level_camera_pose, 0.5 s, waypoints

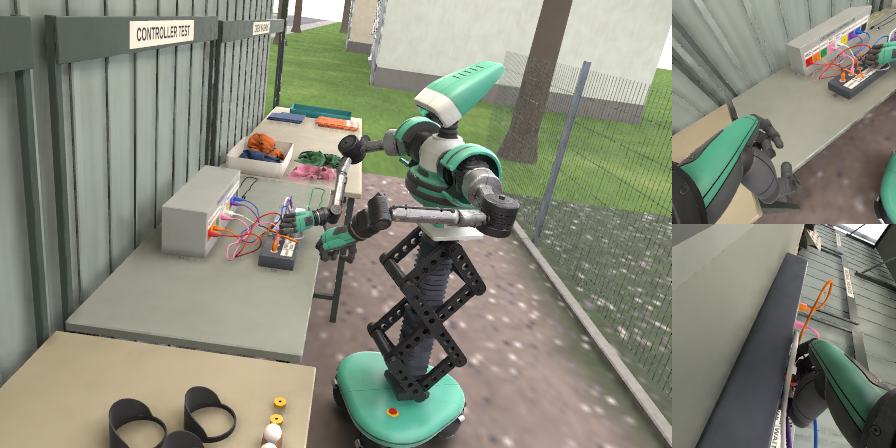R -115 765 1841, -93 31 19, -24 -15 -96, 1, tips 13 36 104, 20 59 109, 6 44 67, -10 42 59, -22 41 54. L 81 606 1287, 9 95 29, 96 -1 -27, 12, tips 17 -28 106, 17 -66 108, 7 -44 74, -9 -40 66, -21 -39 60. Base. Camera 1646, 5 36 93, 99 -13 0
R471691710407531519476485404001t500500500i500500500m500500500r500500500l500500500 L520651572509595529596499473012t500500500i500500500m500500500r500500500l500500500 B500500500

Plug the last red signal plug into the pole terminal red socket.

R471690711406527520477491403010t504495502i498504499m500500508r500498507l501498506 Li501500500
